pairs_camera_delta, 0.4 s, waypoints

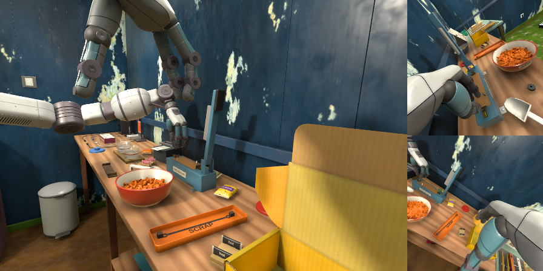R -92 -71 296, -2 98 18, 81 -9 58, 119, tips 21 -14 152, 30 130 154, 6 130 155. L -126 38 936, -1 98 18, -65 -14 75, 12, tips 21 -41 153, 34 -74 155, 9 -74 154. Base. Camera 345, 2 -98 -18

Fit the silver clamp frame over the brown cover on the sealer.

R: position x=+0 y=+0 z=+0 thumb thumb_x=+0 thumb_y=+0 thumb_z=+0 | L: position x=-1 y=-5 z=+2 rotation rx=+0.0 ry=-1.2 rz=-0.2 grip=+1 thumb thumb_x=+0 thumb_y=+1 thumb_z=+0 index index_x=+0 index_y=-2 index_z=+0 middle middle_x=+0 middle_y=-2 middle_z=+0 | base forward=+0 left=+0 turn_left=+0.0
